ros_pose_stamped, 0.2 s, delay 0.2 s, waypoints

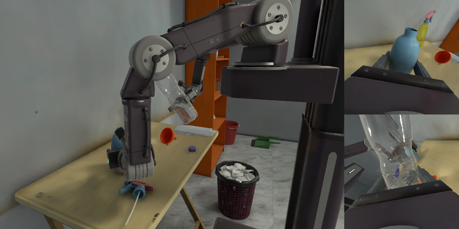R 402 -86 179, -1 99 -15, 84 -8 -53, 87. L 489 239 72, 73 -63 -26, -65 -76 1, 70. Camera 32 766 388, 41 -87 -27, -91 -42 -1
right_pose: {position: {x: 0.4023, y: -0.0855, z: 0.1790}, orientation: {x: -0.665, y: -0.366, z: -0.310, w: 0.572}}
right_gripper: {position: 0.0866}
left_pose: {position: {x: 0.4888, y: 0.2393, z: 0.0716}, orientation: {x: 0.744, y: -0.273, z: 0.571, w: 0.213}}
left_gripper: {position: 0.0701}

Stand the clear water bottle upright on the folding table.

right_pose: {position: {x: 0.4597, y: -0.1140, z: 0.1790}, orientation: {x: -0.691, y: -0.332, z: -0.421, w: 0.485}}
right_gripper: {position: 0.0805}
left_pose: {position: {x: 0.4888, y: 0.2398, z: 0.0662}, orientation: {x: 0.745, y: -0.272, z: 0.571, w: 0.212}}
left_gripper: {position: 0.0633}
